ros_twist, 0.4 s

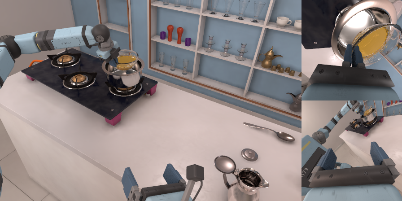R 533 -47 1210, -22 97 -7, 92 18 -34, 94. L 505 683 1099, 25 21 -95, 71 62 32, 6. Camera 472 -360 1662, 16 78 -61, 98 -20 0

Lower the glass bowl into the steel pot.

right_twist: {linear: {x: 0.000, y: 0.000, z: 0.000}, angular: {x: 0.00, y: 0.00, z: 0.00}}
right_gripper: {position: 0.094}
left_twist: {linear: {x: 0.013, y: 0.010, z: -0.136}, angular: {x: 0.00, y: 0.00, z: 0.00}}
left_gripper: {position: 0.000}
